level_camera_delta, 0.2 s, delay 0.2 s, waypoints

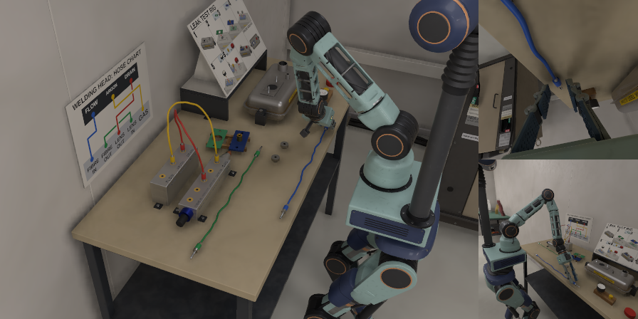R 328 1170 1654, 33 70 63, -89 1 45, 36. Base. Camera 1204, 0 63 78, 100 0 0

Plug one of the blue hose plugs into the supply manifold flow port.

R501507502500501500500 B501501500
